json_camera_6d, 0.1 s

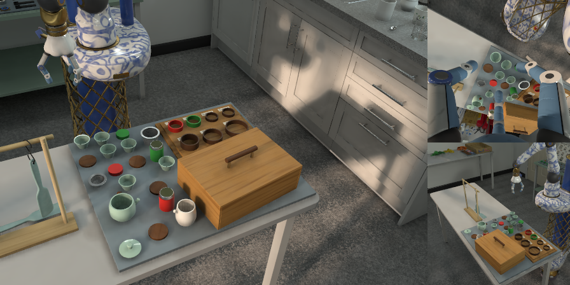R -464 -208 1305, -6 76 65, 90 -23 36, 75, tips 0 -50 147, 37 21 147, -37 22 147. Base. Camera 979, 6 -76 -64
{"arm": {"position": [-0.464, -0.208, 1.305], "rotation": [-0.426, -0.606, 0.672, 0.903, -0.235, 0.360], "gripper": 0.075, "thumb": [0.000, -0.050, 0.147], "index": [0.037, 0.021, 0.147], "middle": [-0.037, 0.022, 0.147]}, "base": [0.000, 0.000, 0.000]}

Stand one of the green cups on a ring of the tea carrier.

{"arm": {"position": [-0.460, -0.173, 1.324], "rotation": [-0.427, -0.598, 0.678, 0.903, -0.241, 0.356], "gripper": 0.061, "thumb": [0.000, -0.040, 0.146], "index": [0.029, 0.016, 0.145], "middle": [-0.029, 0.016, 0.145]}, "base": [0.000, 0.000, 0.000]}
